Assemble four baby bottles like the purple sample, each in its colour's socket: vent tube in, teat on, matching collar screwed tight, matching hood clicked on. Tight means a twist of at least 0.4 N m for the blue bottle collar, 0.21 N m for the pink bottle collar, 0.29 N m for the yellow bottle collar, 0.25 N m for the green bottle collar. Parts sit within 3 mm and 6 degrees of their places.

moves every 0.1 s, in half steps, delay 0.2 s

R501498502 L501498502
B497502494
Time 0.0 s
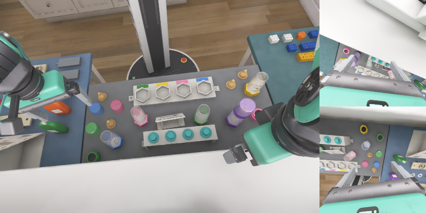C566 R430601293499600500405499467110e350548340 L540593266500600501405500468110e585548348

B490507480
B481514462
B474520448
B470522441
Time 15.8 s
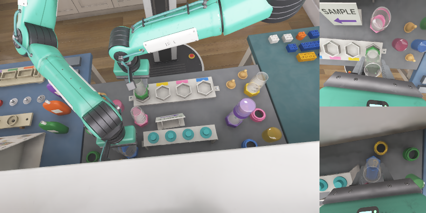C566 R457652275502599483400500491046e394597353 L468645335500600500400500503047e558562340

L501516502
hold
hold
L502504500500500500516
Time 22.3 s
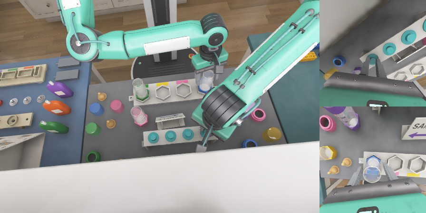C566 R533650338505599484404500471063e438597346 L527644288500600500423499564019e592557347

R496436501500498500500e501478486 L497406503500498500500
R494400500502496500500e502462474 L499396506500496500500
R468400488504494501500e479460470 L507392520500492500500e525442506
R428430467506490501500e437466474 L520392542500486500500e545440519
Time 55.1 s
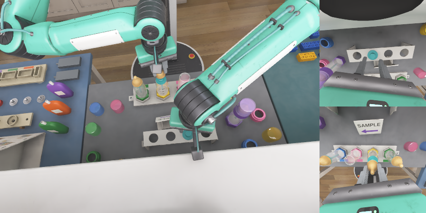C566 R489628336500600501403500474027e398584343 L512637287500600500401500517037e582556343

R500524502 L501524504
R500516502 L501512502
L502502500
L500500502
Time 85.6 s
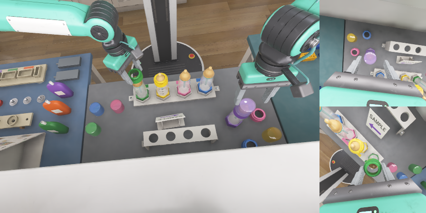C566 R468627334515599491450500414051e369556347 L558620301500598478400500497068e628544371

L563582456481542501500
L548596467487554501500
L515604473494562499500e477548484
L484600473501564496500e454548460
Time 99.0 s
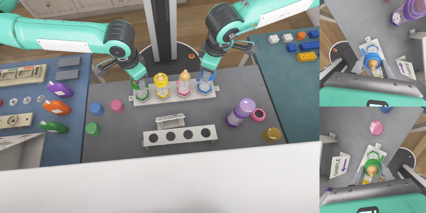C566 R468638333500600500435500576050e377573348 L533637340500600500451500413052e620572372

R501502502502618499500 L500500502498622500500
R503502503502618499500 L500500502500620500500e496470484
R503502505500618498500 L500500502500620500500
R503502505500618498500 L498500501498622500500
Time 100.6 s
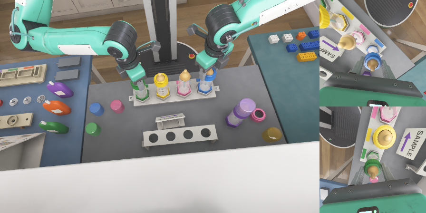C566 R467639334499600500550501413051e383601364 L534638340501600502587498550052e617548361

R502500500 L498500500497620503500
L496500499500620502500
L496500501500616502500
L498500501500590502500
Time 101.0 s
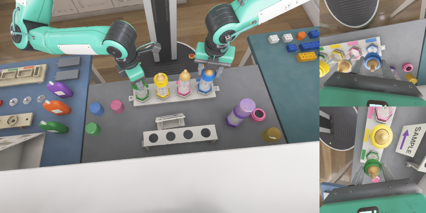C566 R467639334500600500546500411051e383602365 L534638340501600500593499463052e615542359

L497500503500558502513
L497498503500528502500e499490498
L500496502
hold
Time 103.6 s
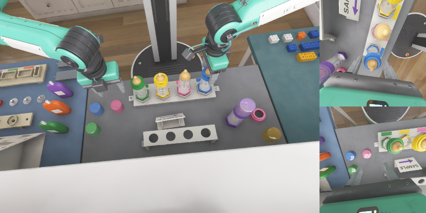C566 R447629319500600501597500523065e364572358 L533638340500600500472500596065e619556365

R447530464500400500500 L500498502501386502500
R448530462498400500500 L501500502502392500500e503526511
R446530462498398500500 L501500502500418500500
R444532461500398500500 L500498502500448500478
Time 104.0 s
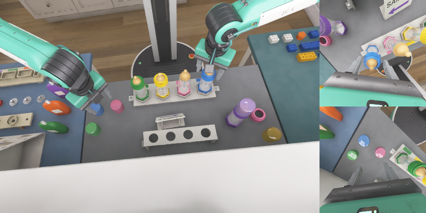C566 R436636311500600501556499583065e359569361 L533638340499600500410499543065e620562367

R442540461500400500500 L500498502500472500500
R446546462498402500500
R461548474498420500500
R479544486500442500500
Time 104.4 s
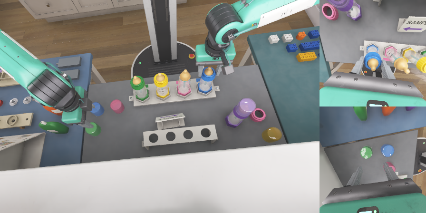C566 R423643302500600501484499599065e357567362 L533638340500600500400500499051e620565369

R493528496500468500500
hold
hold
hold
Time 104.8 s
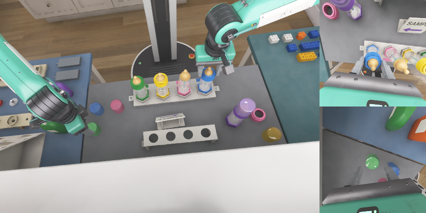C566 R417652298500600501444499583065e358568362 L533638340500600500400500499051e620565369

hold
hold
L501500502
R503496503 L503500503
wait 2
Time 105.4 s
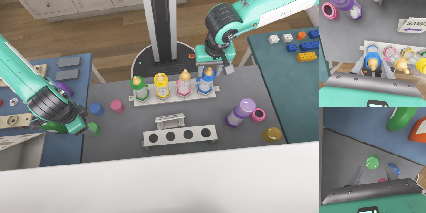C566 R417652298500600500443500582065e358568362 L533638340500600500400500499051e620565369

hold
R501520502 L501500502500534500500
R501542502 L501502502500570500500e497480489
R501552502e517518492 L500502502499596498500
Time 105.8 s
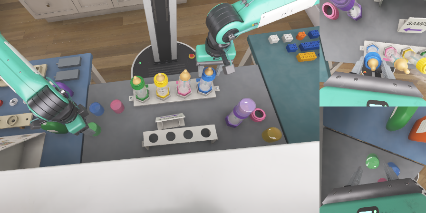C566 R418652298500600500443500582065e358568362 L533638340500600500400500499051e621565369

R501548502 L500502502499610498500
R500532500 L500502500499616498500
R501516502500500500475 L500502500498618500500
R500504502 L500502500498618500500e493474486
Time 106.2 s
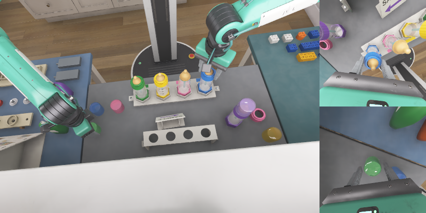C566 R418663298500600501443499582065e361572361 L533638340500600500426499568051e620560367

L500502500498618500500
L500502500498618500500
L500502500496620499500e491472485
R500500502500500500492 L500502500496620499500
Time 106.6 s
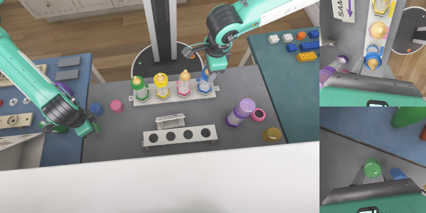C566 R418664298500600501443500582048e361573361 L534638340500600502504498600051e619555364

L498502500496618501500
L498502500498618501500
L498502500498618501500e489472487
L498502500498618501500
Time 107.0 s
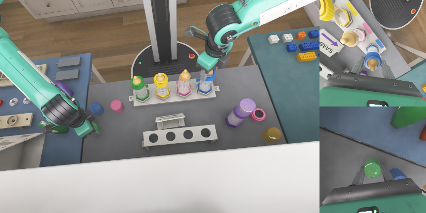C566 R418664298500600500443500582047e361573361 L534638340501600502579499561051e618550362

L498502501497620503500
L498502501497620503500
L498502501497614503500e492476492
L496500501500588502500
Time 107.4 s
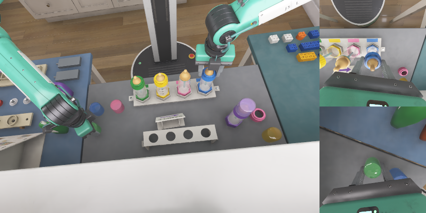C566 R418664298500600500443500582047e361573361 L534638340501600501598499478051e616544359

L497500503500560502500
L499500504500532500500
hold
L498500501500510500500
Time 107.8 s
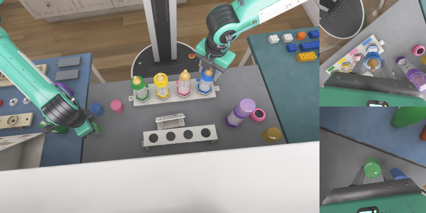C566 R418664298500600501443500582047e361573361 L534638340500600500573500432051e614540358

hold
R501496502 L498500501500510500515
R501480502500498502500
R502456500500492500500
R512424503498480500500 L501496502
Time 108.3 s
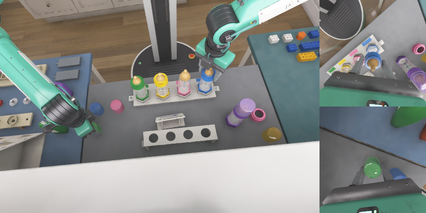C566 R418664298500600501443499582047e361573361 L534638340501600500572500430065e614540358

R528400511500466500500 L501492504
R551398519500456500500 L501474504
R570408526500450500500 L501452502500496500500
R587424532502448500500 L507416498500480500500
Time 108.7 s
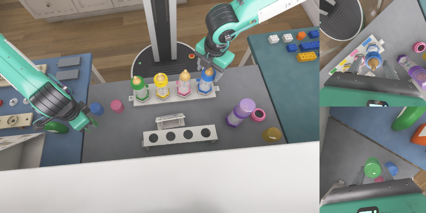C566 R420650299500600500432500573047e358567361 L533638340501600500570500428066e614539358

R595436540502446500500 L515394491500458502500
R596442551500444500500 L544420474500428502500e536458536
R590444560500442500500 L572462458502402500503
R584444569500444500500 L587494450502390500500
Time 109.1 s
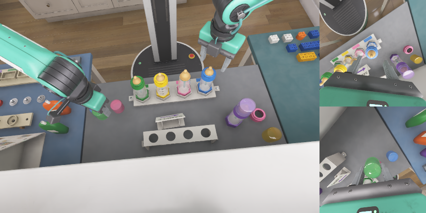C566 R440632306500600500407500537047e362563355 L536620338500600500584500445066e618531361

R576446577502448500500 L587510448500390500500
R569450586502450500500 L583514451500390500500e526512529
R562460588502454500500 L578512452500390500500e519508523
R546484571500466500500e533498477 L576512453500390500500e517510521
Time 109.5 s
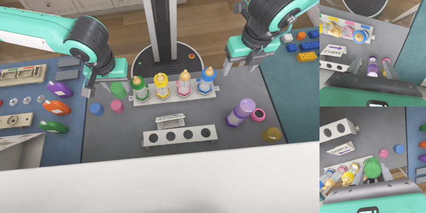C566 R458621321500600500400500497047e369560349 L553619327500600500598500522069e628530371

R529508549500478500500 L576514453500390500500e516512518
R514512524502488499500 L576514453500392500500e511512513
L573524457500392500500e506514508
L554546466500390500500
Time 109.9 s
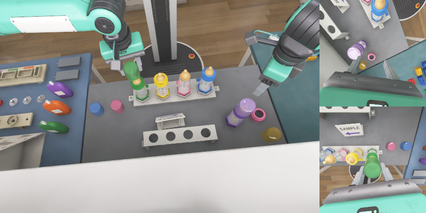C566 R467618333499600500403499476047e376559344 L568621318499600501559500581069e632532376

L536574478500390498500
L520596486500390498500
L512604495500394500500e479550476
L504592499498414500500
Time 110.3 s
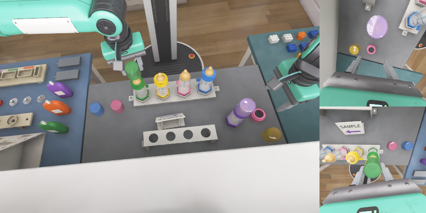C566 R467619334500600501404500474047e376560344 L581634310500600501472499596069e633538377

L500568500498438500500
L500536502498468500500
hold
hold
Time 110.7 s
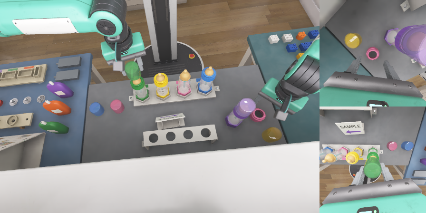C566 R467619334500600501403500474047e376560344 L582653309500600501424500565069e629547373

L500498502500500500500
hold
L498498501
hold
R498500501
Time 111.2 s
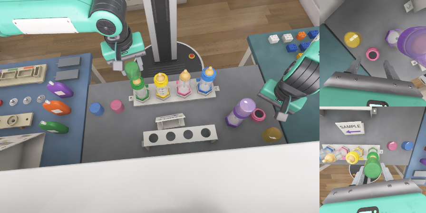C566 R467619334500600501403500474047e376560344 L582653309500600500423500564069e629548373

hold
hold
hold
R499524504498500500500 L501522502
R499548504 L501548502
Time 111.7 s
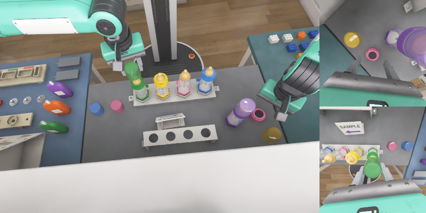C566 R467619334500600501403500474047e376560344 L582653309500600500423500564069e629548373

R499556504 L500562502e479534484
R500550502 L500558500e479530484
R500538502 L500538502e485520488
R500524502 L500518502
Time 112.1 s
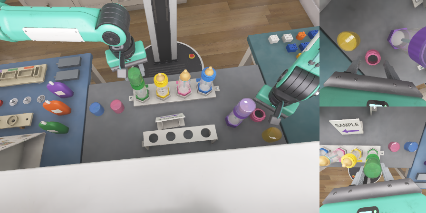C566 R467629334500600501403500474048e376564345 L582663309500600500423499564069e627553371

R500514502 L500504502
R500514502
hold
L498498500500500500476
